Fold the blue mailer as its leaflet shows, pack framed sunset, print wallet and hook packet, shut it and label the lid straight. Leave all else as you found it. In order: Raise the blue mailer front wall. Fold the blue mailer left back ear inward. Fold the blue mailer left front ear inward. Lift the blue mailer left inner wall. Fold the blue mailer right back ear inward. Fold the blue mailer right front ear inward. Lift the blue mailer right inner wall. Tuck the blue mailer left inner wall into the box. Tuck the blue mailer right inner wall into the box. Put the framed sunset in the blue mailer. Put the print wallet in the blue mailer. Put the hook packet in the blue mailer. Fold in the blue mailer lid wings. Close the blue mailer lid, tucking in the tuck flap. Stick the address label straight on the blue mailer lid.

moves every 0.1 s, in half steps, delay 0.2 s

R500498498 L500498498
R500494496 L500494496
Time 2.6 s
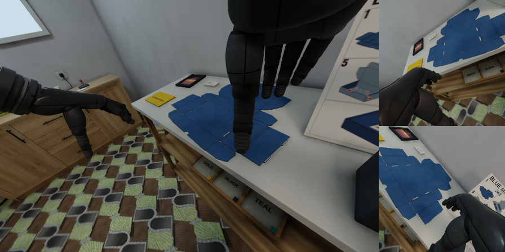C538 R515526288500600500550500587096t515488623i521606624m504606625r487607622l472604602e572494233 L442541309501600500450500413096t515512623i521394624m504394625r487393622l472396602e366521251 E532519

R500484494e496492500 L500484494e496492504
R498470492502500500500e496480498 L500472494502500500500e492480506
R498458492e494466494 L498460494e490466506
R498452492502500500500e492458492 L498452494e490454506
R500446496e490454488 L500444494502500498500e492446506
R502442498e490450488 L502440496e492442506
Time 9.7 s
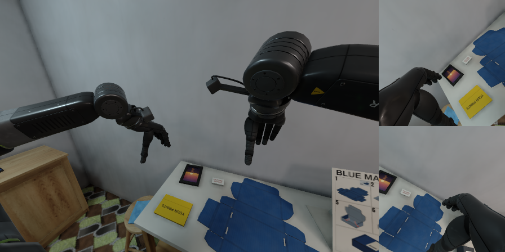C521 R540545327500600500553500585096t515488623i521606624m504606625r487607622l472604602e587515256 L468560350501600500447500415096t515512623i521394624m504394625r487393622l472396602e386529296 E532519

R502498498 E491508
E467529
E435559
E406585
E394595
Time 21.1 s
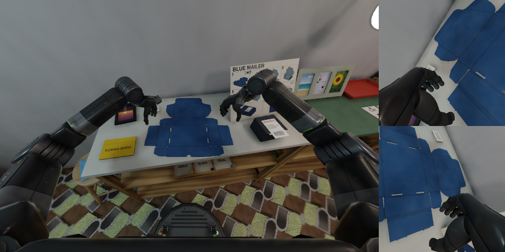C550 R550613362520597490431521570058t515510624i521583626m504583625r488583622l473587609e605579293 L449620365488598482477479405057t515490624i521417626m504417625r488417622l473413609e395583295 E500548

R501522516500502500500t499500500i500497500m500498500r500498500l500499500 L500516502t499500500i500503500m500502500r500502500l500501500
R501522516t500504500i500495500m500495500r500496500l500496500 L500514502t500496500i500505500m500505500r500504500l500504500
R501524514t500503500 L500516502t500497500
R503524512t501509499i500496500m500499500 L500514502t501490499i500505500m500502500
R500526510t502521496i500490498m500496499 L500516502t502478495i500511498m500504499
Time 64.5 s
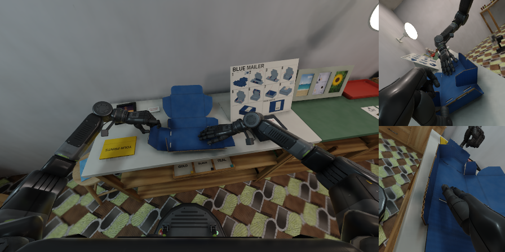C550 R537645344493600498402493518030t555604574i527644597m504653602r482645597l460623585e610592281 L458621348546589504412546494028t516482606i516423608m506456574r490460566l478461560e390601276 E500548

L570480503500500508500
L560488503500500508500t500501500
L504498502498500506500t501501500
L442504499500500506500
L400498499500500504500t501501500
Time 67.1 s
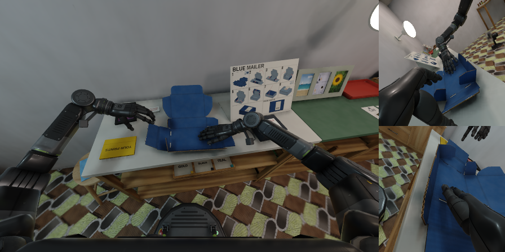C550 R537645344492600498402493518030t555604574i527644597m504653602r482645597l460623585e610592281 L445611347540591503409540494096t515512623i521397625m504394625r488393621l472398603e383593276 E500548

Ll500499500
hold
Ll500498499
hold
hold
Rm499476519
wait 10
Rm498477520
hold
L506492502t500491502i500503501m500503500r500503500l500502501
L530466501t500489502i500509501m500509500r500509500l500507504
Rm498477520 L556446499498498502500i500511501m500512500r500512500l500508504
L566454489496488510500t500495500i500504500m500505500r500505500l501507503
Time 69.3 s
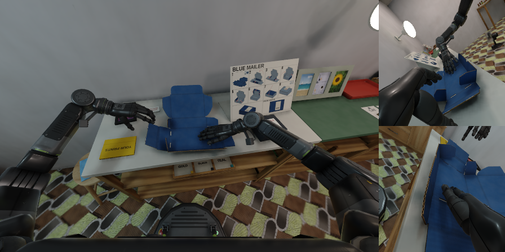C550 R537646344493600498402493518030t555604574i527644597m504654601r482645597l460623585e609592281 L445610347540591503409540494096t515508624i521397625m504395625r488395622l472397603e383593276 E500548

Rm499477519 L561478479493476518500t500497500i500502500m500505500r500504500l501502501
Rm498476520 L555498469493470522500t500496500m500501500l500501501
L555504467491468524500t500486501i500507501m500504500
L554508465491468524500t500499500i500499500m500501500
L555508467491468524500t500493500i500502500m500503500
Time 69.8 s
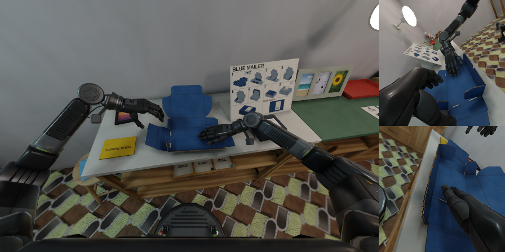C550 R537646344493600498402493518030t555604574i527644597m504654602r482645597l460623585e609592281 L459603343528596504407528479077t515498625i521406626m504405625r488405622l472404607e383590278 E500548

Rm499476519 L555508467491468524500t500507499i500498499m500499500
L555510467489468525500m500499500
L555510467491468524500m500499500
L555510469491468524500
L553516474491466522500
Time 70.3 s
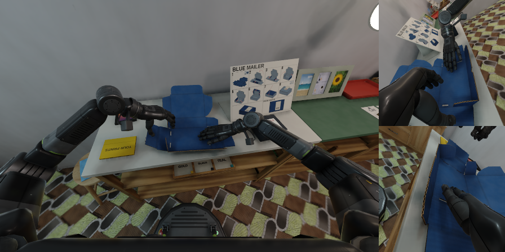C550 R537646344493600498402493518030t555604574i527644597m504653602r482645597l460623585e609592281 L472606335507600500412506453076t515498624i521407626m504406625r488406622l472405607e386588284 E500548

Rm499476520 L549526478493464516500
L543542484496462508500
L539554488498460504500
L538568492500458500500
L540578494500462500500
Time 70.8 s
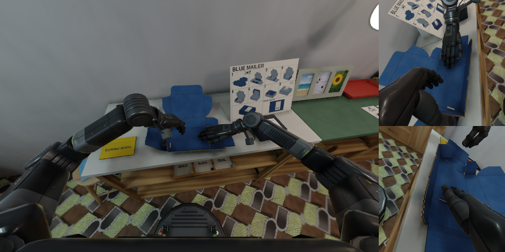C550 R537646344493600498402493518030t555604574i527644597m504654601r482645597l460623585e609592281 L483612329494600494430492429078t515499624i521407626m504407625r488406622l472405607e398591294 E500548

L536592496500472500500
L532594501500482500500
L520582501e513530479
Rm498475521 L510558502500502500500
L496532504500516500500
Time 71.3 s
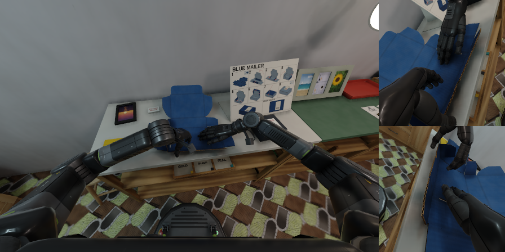C550 R537646344493600498402493518030t555604574i527644597m504654601r482645597l460623585e609592281 L492633328495600492449491414078t515499624i521407626m504407625r488406622l472405607e408603291 E500548

L488518505498532500500
Rm499475521 L484516507496540502500
R506514498 L482516507496542502500m500497501
R504482498m500475521 L482516509496542504500m500497501
R508444498 L482516509494544504500t499500500m500496501
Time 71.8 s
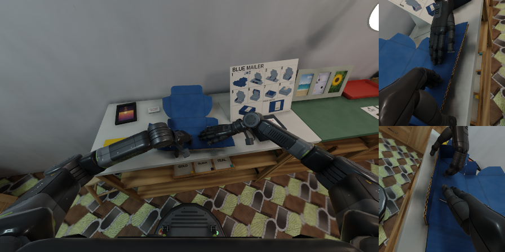C550 R537646344493600498402493518030t555604574i527644597m503654602r482645597l460623585e609593282 L491637330496600496434494425077t516500624i520406625m504409625r488406622l472405607e404602290 E500548

R526418501m501477518e519452515 L482514509494544504500i502503500
R542412506498502490500m501485509 L484514509494540504500t498500500
R547424516505510488500m501510493 L488514505496526506500i502504501m500495502
R543446524513516483500m501520485 Li501504501m500495502
R540462532519522479500m501519485 Lt498500500
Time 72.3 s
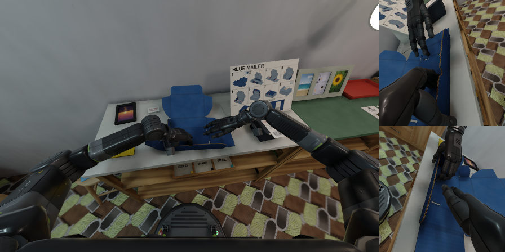C550 R543631344499600496402500519017t555604574i527644597m504627623r482645597l460623585e612585283 L488637332495600498413495451078t516500624i521405625m504408624r488406622l472405607e399597290 E500548

R538468536521522477500m500511490 L494514496494502504500i500505501m499494502
R538470538523524477500m500507492 Lt498500500
R538470538523524479500 Lm500493502
R540472538523524479500 L494516498
R540472538521522479500m500501499 Li500503500
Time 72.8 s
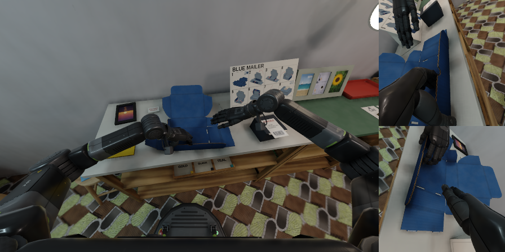C550 R553622353516598512408511537029t555604574i527644597m504651604r482645597l460623585e616579282 L488636332495600498412495453077t515500624i522407626m504408625r488406622l472405607e399596290 E500548

R540472538521522479500 L494516498m500492501
R536474536521522481500
R521484523513514487500 Li500501500
Lt498501500m500491501
Li499500500
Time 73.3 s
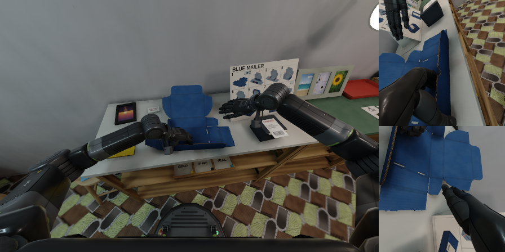C550 R563615363535590525419516557030t555604574i527644597m504653602r482645597l460623585e618576282 L488636332495600499412495453076t515500624i522408626m504408625r488406622l472405607e399596290 E500548

R500500502
R500500502 Lt498500500
Rt505497502i499498503m500498502 Lm501491501
Rt520478513i495489511m499476518r500489510l500498502 Li499500500
Rt521450532i492478519m499423519r502449523l503474516 Li500499500
Rt496423544i491471521m501399483r506409502l512434511
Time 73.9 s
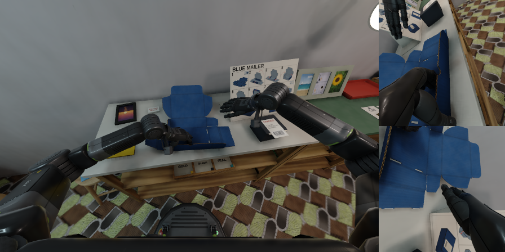C550 R563615363536590525420516557030t558602576i526643598m504651604r482644598l460623586e617576282 L488636332495600499412495453078t514500625i521408626m504407625r488406622l472405607e399596290 E500548

Rt451411537i493473515m503423454r507413461l517423481 Lt499499500
Rt442431519m502469456r505451448l512447461 Lm500491502
Rt458462502i499493503m501495480l508484466
Rt483484497l504499487 Lt499500499m500490501
Rt493495498m500500498r500500497l502500494 Lm500490501
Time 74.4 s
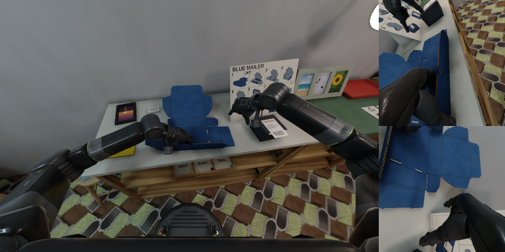C550 R563615363536590525420516557062t526497626i515603624m506544578r490540572l477539570e618576282 L488636332495600499412495453077t515500625i521407626m504407625r488406622l472405607e399596290 E500548

Rt497498499l501500496
R498504504l500500498
R489530521l500500499
R478564541
R468590552 Lm500490501
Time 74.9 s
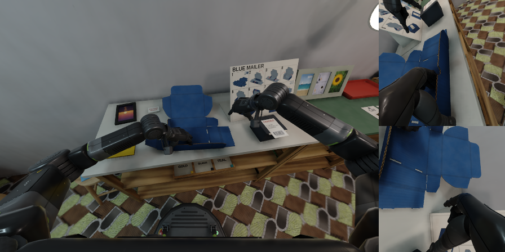C550 R563615364536590525420516557072t515488623i515605624m506544574r490540567l478539560e617576282 L488636332495600499412495453077t515499624i521407626m504407625r488406622l472405607e399596290 E500548

R464594548 Lt500500501
R445582531
R430560511e455530528
R445516488
R476480467 Lt499499500m499489501
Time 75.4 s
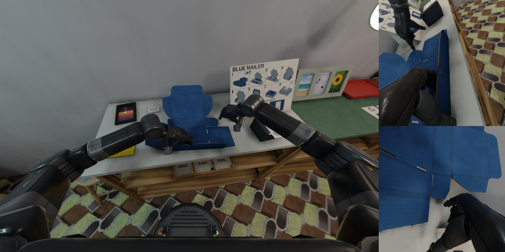C550 R553635372536590525420516557072t515488623i515605624m506544574r490540566l478539560e607585289 L488636332495600499412495453079t515501625i521407626m504407625r488406622l472405607e398596290 E500548

R484462449i505503500 Lm499489501
R473460443i506503499 Lt499498500
R455464446 Lm499488501
R446470454i507505499
R438480467498498498500i506507498
